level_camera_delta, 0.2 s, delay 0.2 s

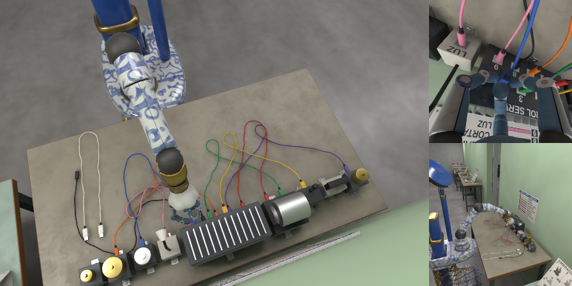R -50 989 160, 22 84 -50, 96 -8 28, 21, tips 0 -12 141, 10 20 136, 18 -10 95. Base. Camera 1086, 2 92 40, 100 -2 0

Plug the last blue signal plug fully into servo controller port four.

R500501499500500500512t500493500i517497510m499500500 B500500500
